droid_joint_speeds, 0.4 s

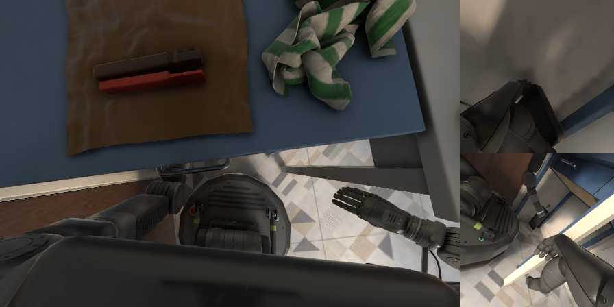R joints -8 111 -61 121 -131 -46 155, 200 -355 437, 8 19 -98, 38 90 21, 50, tips 15 14 124, 21 79 125, 4 79 125, -13 79 122, -27 82 110. L joints 33 -1 0 58 87 67 21, 555 401 302, 84 49 -22, 50 -87 -1, 96, tips 16 26 116, 21 -117 117, 5 -116 120, -12 -115 118, -29 -110 98. Torso joints 5. Base. Head 5 55. Camera 303 5 969, 7 5 -100, 7 -100 -5

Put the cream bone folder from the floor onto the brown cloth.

[0.00, 0.00, 0.00, 0.00, 0.00, 0.00, 0.00, 0.48, 0.000, 0.000, 0.000, 0.000, 0.000, 0.000, 0.000, 0.000, 0.000, 0.000, 0.000, 0.000, 0.000, 0.000, 0.000, -0.04, -0.01, -0.08, 0.04, 0.08, 0.14, 0.00, 0.00, -0.004, 0.000, 0.000, 0.003, 0.000, 0.000, 0.000, 0.000, 0.000, 0.000, 0.000, 0.000, 0.000, 0.000, 0.000, 0.001, 0.000, 0.000, 0.000, 0.00, 0.00]
